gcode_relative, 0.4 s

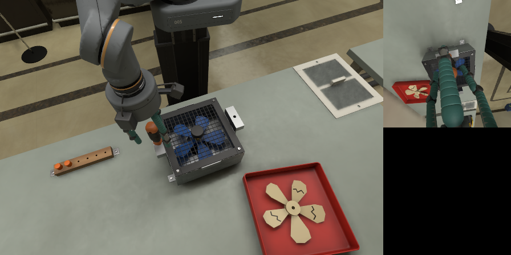R 510 -140 171, 2 6 -100, -75 -66 -5, 80. Base. Camera 807 -64 687, -50 4 -86, 15 99 -4

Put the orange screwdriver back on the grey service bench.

G91 G1 X6.6 Y-0.8 Z-1.3 A17.3 B-5.6 C-0.8 S79.8
